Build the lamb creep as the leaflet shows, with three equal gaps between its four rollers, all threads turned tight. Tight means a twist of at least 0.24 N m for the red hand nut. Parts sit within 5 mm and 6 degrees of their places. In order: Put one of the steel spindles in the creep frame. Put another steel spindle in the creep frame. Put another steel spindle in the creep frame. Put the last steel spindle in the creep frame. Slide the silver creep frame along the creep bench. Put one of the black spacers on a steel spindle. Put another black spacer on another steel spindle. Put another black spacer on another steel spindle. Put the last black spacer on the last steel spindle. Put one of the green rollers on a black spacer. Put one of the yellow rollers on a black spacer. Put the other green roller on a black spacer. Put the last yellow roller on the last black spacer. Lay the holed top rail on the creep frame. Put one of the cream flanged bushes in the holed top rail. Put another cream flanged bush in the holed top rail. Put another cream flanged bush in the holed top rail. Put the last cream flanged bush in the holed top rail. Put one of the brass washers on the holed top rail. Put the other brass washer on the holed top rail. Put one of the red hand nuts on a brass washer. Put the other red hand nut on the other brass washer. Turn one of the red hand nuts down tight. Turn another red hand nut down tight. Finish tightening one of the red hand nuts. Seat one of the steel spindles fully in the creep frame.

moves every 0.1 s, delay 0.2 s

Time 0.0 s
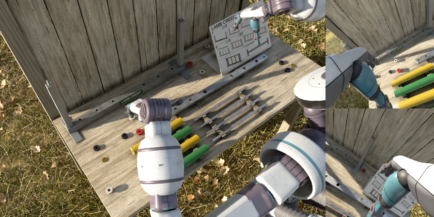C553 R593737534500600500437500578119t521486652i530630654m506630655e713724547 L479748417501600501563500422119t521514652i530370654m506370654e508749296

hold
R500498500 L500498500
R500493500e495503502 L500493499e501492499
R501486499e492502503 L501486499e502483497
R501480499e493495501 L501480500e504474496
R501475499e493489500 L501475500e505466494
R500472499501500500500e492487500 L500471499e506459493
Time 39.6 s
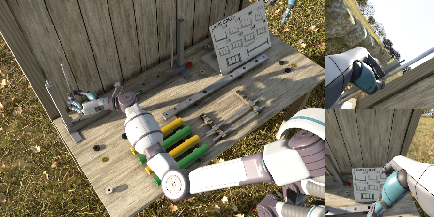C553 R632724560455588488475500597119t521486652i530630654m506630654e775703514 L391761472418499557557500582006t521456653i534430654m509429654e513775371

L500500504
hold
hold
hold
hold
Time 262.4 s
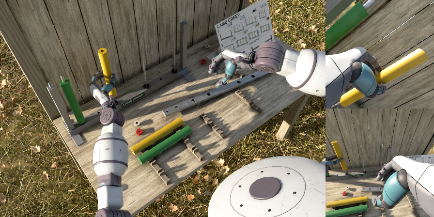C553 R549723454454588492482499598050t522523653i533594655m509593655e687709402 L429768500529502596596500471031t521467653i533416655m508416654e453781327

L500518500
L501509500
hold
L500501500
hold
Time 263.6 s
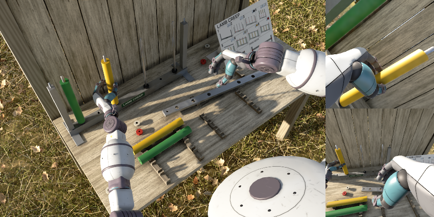C553 R549723455454588492482500598050t522523653i533594655m509593655e687709402 L429777500529501596596501471031t521467653i533416655m508416654e460786328

Lt502480494i499512497m500508497
Lt501493498i500504499m500503499
Lt500501500i500499500m500499500
hold
Li500499500m500499500
Lt501500500i500499500m500499500
Lt501502500i500497500m500497500
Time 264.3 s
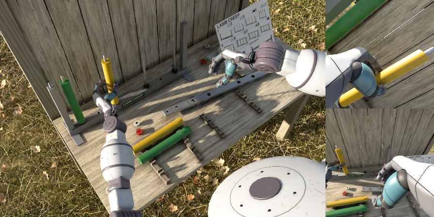C553 R549723455454588492482500598050t522523653i533594655m509593655e687709402 L429777500529501596596501471035t521470653i533415655m509414654e460786328

Lt501507500i500493500m500493500
Lt500508500i500493500m500493500
Lt500506500
Lt500502500
hold
hold
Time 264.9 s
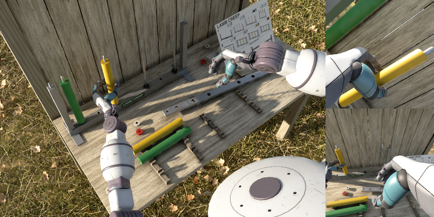C553 R549723454454588492482500598050t522523653i533594655m509593655e687709402 L429777500529501596596501471051t522477653i533407655m509406655e460786328

hold
L500500499
hold
L499500498
L496499490
L493500480
L490500470
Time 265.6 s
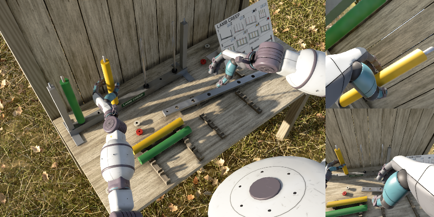C553 R549723455454588492482500598050t522523653i533594655m509593655e687709402 L429777498529501596596501471051t522477653i533407655m509406655e459787327

L490500465
L490499464499501501500
L492501465497501503500e473503463
L494499461491503510500e461493457
L499501455485504516500e450483451
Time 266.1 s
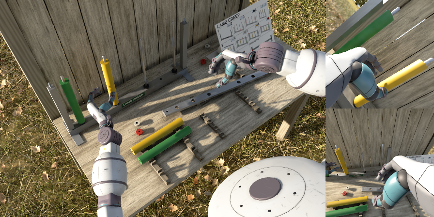C553 R549723454454588492482500598050t522523653i533594655m509593655e687709402 L424777481529504596596502471051t522477653i533407655m509406655e447791309

L501501451481505519500e441468450
L503503450480506519500
L504501449480506519500
L508503446479506519500e451450458
L512503442480506519500e458450459
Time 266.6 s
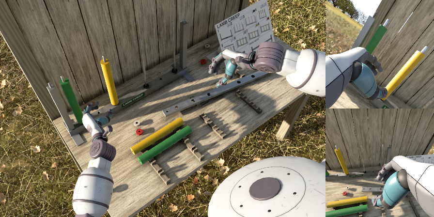C553 R549723454454588492482500598050t522523653i533594655m509593655e687709402 L425780456528541587590520461051t522477653i533407655m509406655e422777284

L514503438480506519500e465453460
L517502436480506518500e473459462
L519502437481506518500e479464465
L521502438482506517500e484469468
L521503438483505516500e487473470
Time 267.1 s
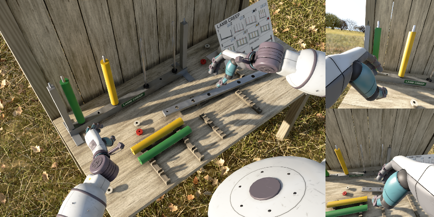C553 R549723454454588492482500598050t522523653i533594655m509593655e687709402 L433784423515575565578532445051t522477653i533407655m509406655e406756264

L522503438483504515500e489476472
L522503438483504515500e492479476
L523503438484504515500e495483478
L523503440485504514500e496486481
L520503449487504512500e498490486
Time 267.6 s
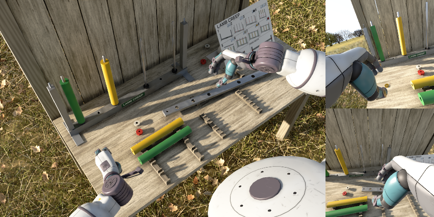C553 R549723454454588492482500598050t522523653i533594655m509593655e687709402 L444787389495591541564534431051t522477653i533407655m509406655e402745249

L516502459489503509500e499494491
L511501472492502506500e500496496
L507501482494501504500
L503501492
L501500498499500501500
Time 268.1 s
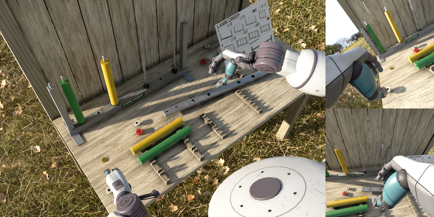C553 R549723454454588492482500598050t522523653i533594655m509593655e687709402 L451789369483595526556531423051t522477653i533407655m509406655e401742244

hold
hold
hold
B501498500
B502494500
B503490500
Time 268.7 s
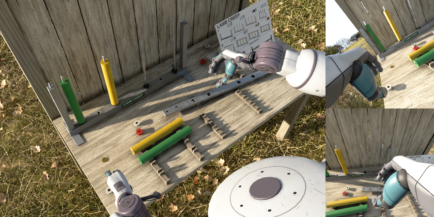C553 R549723454454588492482499598050t522523653i533594655m509593655e687709402 L451789368482595525555531423051t522477653i533407655m509406655e401742244

B504485500
B506481500
B508477500
B509474500
B509471500
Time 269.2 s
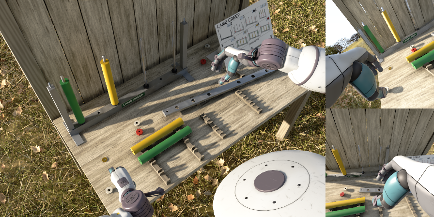C553 R554723460454588492482499598050t522523653i533594655m509593655e692709409 L456788374482595525555531423051t522477653i533407655m509406655e407742251

B510469500
L501500500 B511466500
B512464500
B512462501
B513460501
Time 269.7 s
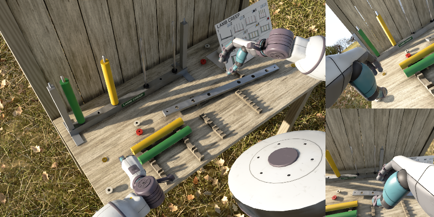C553 R565723475454588492482499598050t522523653i533594655m509593655e703709423 L467789389482595525555531423051t522477653i533407655m509406655e417742265

B513460500
B513460500
B513460500
B512461500
B512462500
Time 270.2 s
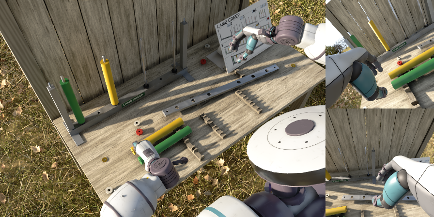C553 R577723491454588492482500598050t522523653i533594655m509593655e716709441 L478789405482595525556531423051t522477653i533407655m509406655e430742282

B512464500
B511466500
B510468500
B509471500
B508475500
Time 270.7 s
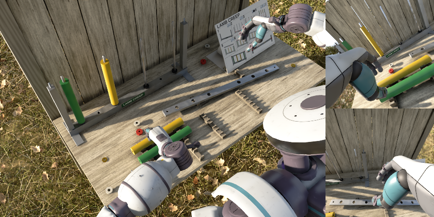C553 R589723507454588492482500598050t522523653i533594655m509593655e727709456 L490789421482595525556531423051t522477653i533407655m509406655e442742298

B507478500
B506482501
B505486501
B503490500
L499500499
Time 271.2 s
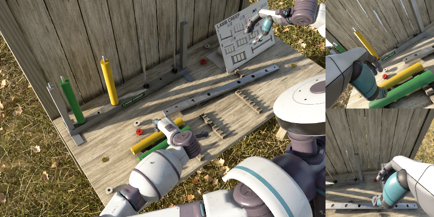C553 R596723518454588492481500598050t522523653i533594655m509593655e734709466 L498789431482595525556531423051t522477653i533407655m509406655e449742307

hold
L499500499500500500500
L499500499
hold
hold
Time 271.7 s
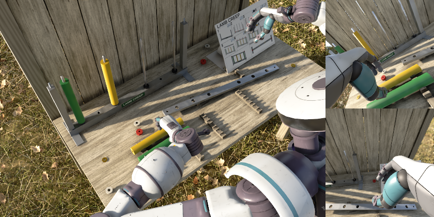C553 R597723518454588492481499598050t522523653i533594655m509593655e735709466 L499789432482595525556531423051t522477653i533407655m509406655e449742308

hold
hold
hold
L501508499t500501500i500499500
L502518499
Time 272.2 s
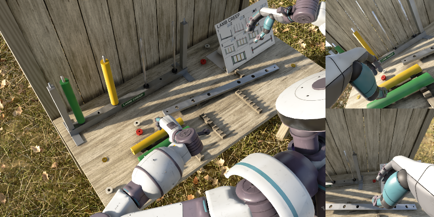C553 R597723518454588492481500598050t522523653i533594655m509593655e735709467 L499789432482595525556531423051t522477653i533407655m509406655e449742308

L503530499
L503536499501500500500e505514497
L501535500
L499528502
L499519503
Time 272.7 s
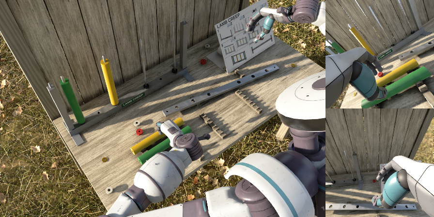C553 R597723518454588492481499598050t522523653i533594655m509593655e735709467 L500803432482595525556531423052t522478653i533406655m509406655e452748307

L499512503
L499506502
hold
hold
hold
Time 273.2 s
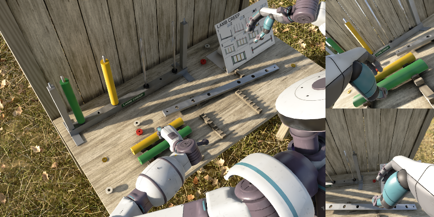C553 R597723518454588492481500598050t522523653i533594655m509593655e735709467 L499809433482595525556531423052t522478653i533406655m509406655e453751307

L498509502
L496519505
L495526506e502507503
L495526506
L497521505
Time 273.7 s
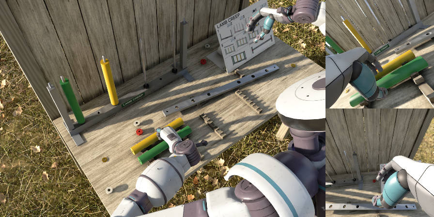C553 R597723518454588492481500598050t522523653i533594655m509593655e735709467 L498815434482595525556531423052t522478653i533406655m509406655e454754308

L498515503
hold
L499502500
hold
hold
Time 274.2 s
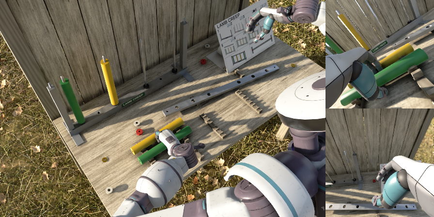C553 R597723518454588492481499598050t522523653i533594655m509593655e735709467 L497822436482595525556531423052t522478653i533406655m509406655e455756309

Lt500498500i500502500m500502500
Lt500495500i500505500m500505500
Li500505500
Lt500496500i500506500m500505500
Lt500496500i500506500m500505500
Li500506500m500505500
Lt500496500i500502500m501505500
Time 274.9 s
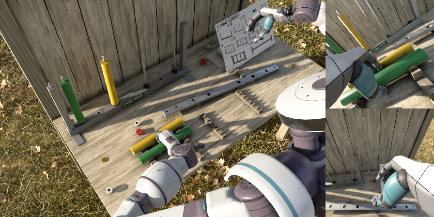C553 R597723518454588492481500598050t522523653i533594655m509593655e735709467 L497822436482595525556531423040t522473653i533413655m509413655e455756308

Lt500496500i500500499m500499500
Lt500496500
Lt500496499i500505499m500504498
Lt501487497i499510498m500510497
Lt502478494i498515497m500514496
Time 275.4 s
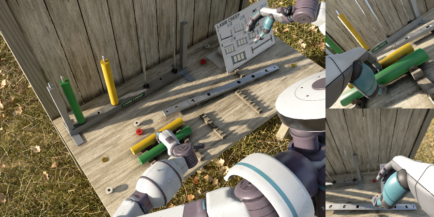C553 R597723518454588492481500598050t522523653i533594655m509593655e735709467 L497822436482595525556531423035t522469653i534414654m509413655e455756308

L501498500t502475492i498515496m499514495
L501486500
L501471502501500499500t502475493
L500454511503500496500e492482504
L501444522505500493500e490479511
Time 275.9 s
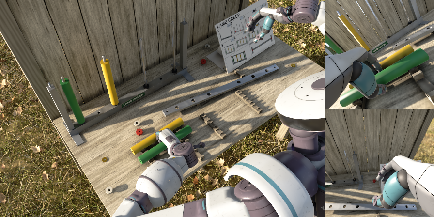C553 R597723518454588492481500598050t522523653i533594655m509593655e735709467 L497814437483595526556531423031t522468653i533417654m509417654e454754308

L501442533508499491500e492483517
L502447541510499488500e495489520
L501450545511499487500e497494522
L501452546511499487500e498496524
L501453546512498487500e499498526
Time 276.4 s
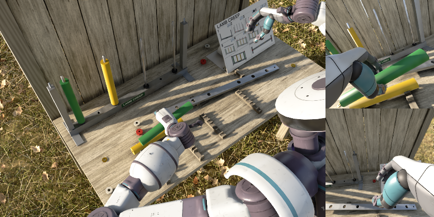C553 R597723519454588492481500598050t522523653i533594655m509593655e735709467 L498789454498592539562531428031t522468653i533417654m509417654e450747317

L502453546512498486500e500499527
L502454546512499486500e502500528
L501453547512499487500e503501529
L501454546512498487500e505502532
L502454546512498486500e506504533
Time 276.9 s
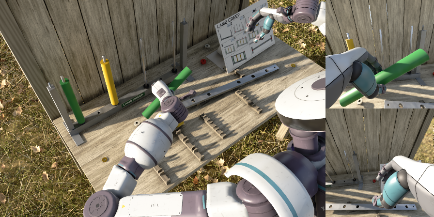C553 R597723519454588492481499598050t522523653i533594655m509593655e735709467 L500764479518580557571529436031t522468653i533417654m509417654e450746331

L502454546513498486500e508504534
L502455546512498487500e509505536
L502454547512498487500e511505538
L503455547512498487500e514506540
L503455547513498487500e516506541
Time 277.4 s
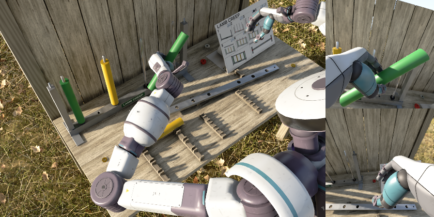C553 R597723518454588492481500598050t522523653i533594655m509593655e735709467 L502737506535558573580522444031t521468653i533417654m509417654e454748350

L503456547513498486500e518506542
L503456547512498486500e521506544
L503455547512498487500e524504545
L503456548512497487500e527503546
L503456548512497486500e530502547
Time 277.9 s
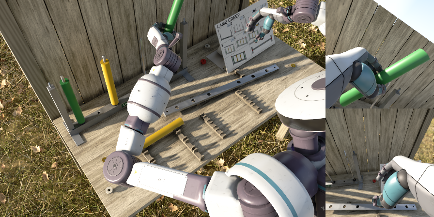C553 R597723519454588492481499598050t522523653i533594655m509593655e735709467 L503714529544535583585514449031t521468653i533417654m509417654e463749372

L504456548512497486500e533501548
L504457547512497487500e535499547
L504464541511498489500e533498541
L503475533509498491500e529500532
L501493520506498494500
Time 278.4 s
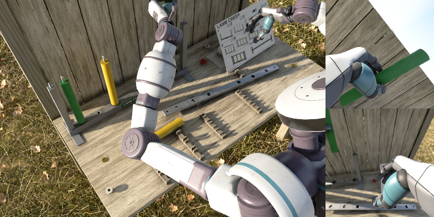C553 R597723519454588492481500598050t522523653i533594655m509593655e735709467 L506689554547505588588503453031t521468653i533417654m509417654e478747396

L500506509
L500510502
L500503500
hold
Lt503474492i499513497m500512496
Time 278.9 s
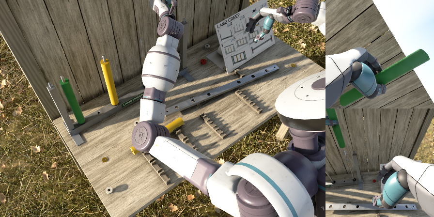C553 R597723518454588492481500598050t522523653i533594655m509593655e735709467 L506690558546500589589501454031t521468653i533417654m509417654e484750400

hold
hold
hold
L500501500
hold
L500500500
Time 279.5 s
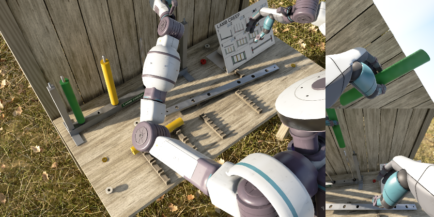C553 R597723519454588492481500598050t522523653i533594655m509593655e735709467 L506690558546500589589501454031t521468653i534417654m509416654e484750401

hold
hold
L501500499
L502501498
L503503497
L504503497
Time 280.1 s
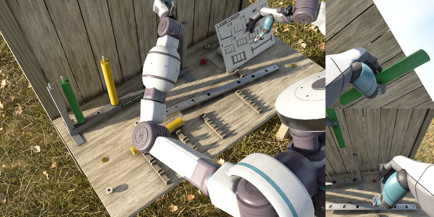C553 R597723519454588492481500598050t522523653i533594655m509593655e735709467 L506690558546500589589501454031t521468653i534417654m509416654e484750400

L504503497
L504502498
L504503498
L504503497
L504503497t504474493m499513496
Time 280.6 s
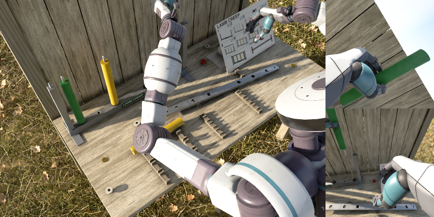C553 R597723519454588492481500598050t522523653i533594655m509593655e735709467 L508692557546500589589501454031t521468653i534417654m509416654e485753400

L504502497
L504502499
L502503500
L500503502
L499503502
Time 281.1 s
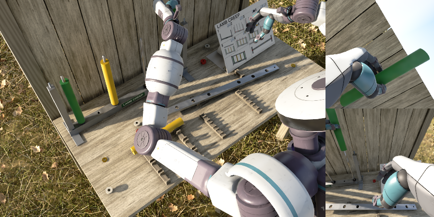C553 R597723519454588492481500598050t522523653i533594655m509593655e735709467 L510694556546500589589501454031t522468653i534417654m509417655e486755399

L500503502e500499500
L500503502e500499500
L499503502500500499500
L499504501
L499503500500500499500
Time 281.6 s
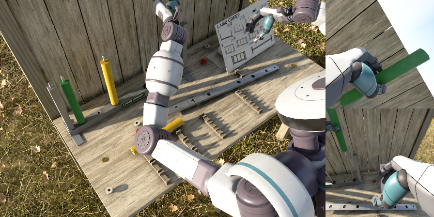C553 R597723519454588492481500598050t522523653i533594655m509593655e735709467 L509696557546500589589501454031t522468653i534417654m509417655e486755399

L499503499500500499500
L499503499499500499500
L499503499499500499500
L499502500500500499500
L499502500500500499500
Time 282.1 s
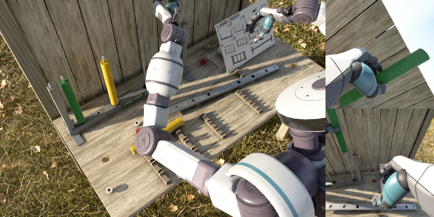C553 R597723519454588492481500598050t522523653i533594655m509593655e735709467 L509697557546499589589498454031t522468653i534417654m509417655e486756399

hold
hold
L501510500
L501523500e503513494
L501540500e505523490
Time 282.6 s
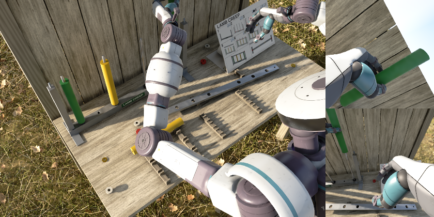C553 R597723519454588492481499598050t522523653i533594655m509593655e735709467 L508699557546499589589498454031t522468653i534417654m509417655e487757399

L501547499e509528488
L501555499e513532487
L502553499e514531488
L502555500e515531488
L502555500e517530489
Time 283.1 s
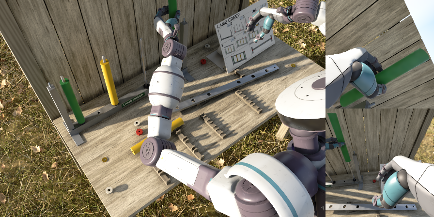C553 R597723518454588492481500598050t522523653i533594655m509593655e735709467 L509726557546499589589498454031t522468653i534417654m509417655e492771393

L502553500e519528489
L502555499e521527489
L502554499e522526490
L502554499e524525491
L502555500e526525492
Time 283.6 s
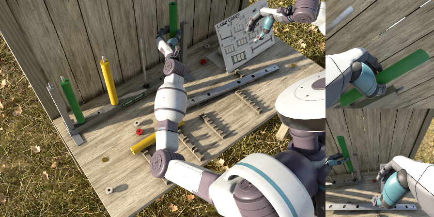C553 R597723519454588492481499598050t522523653i533594655m509593655e735709467 L510754557546499589589498454031t522468653i534417655m509417655e501785387

L501553500e527522493
L501544500e523518495
L501531499e518513497
L501519499e512508499
L501509500e507504499
